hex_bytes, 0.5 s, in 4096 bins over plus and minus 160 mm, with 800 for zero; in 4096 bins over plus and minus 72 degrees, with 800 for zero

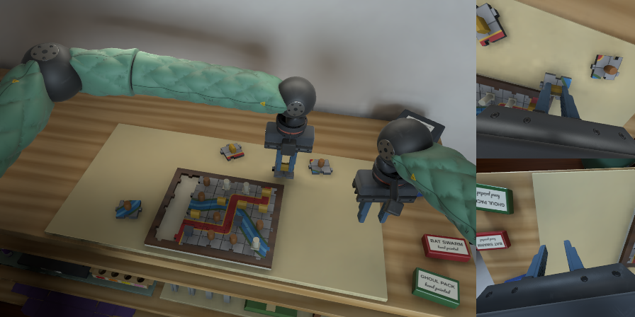R 295 637 476, 0 100 0, -100 0 1, 34. L 129 671 654, 0 100 0, 99 0 -14, 19. Camera 733, 1 70 71, 100 -2 0

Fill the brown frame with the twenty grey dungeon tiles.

8048037FC800800800B1F75A5666E98008073C0FF4
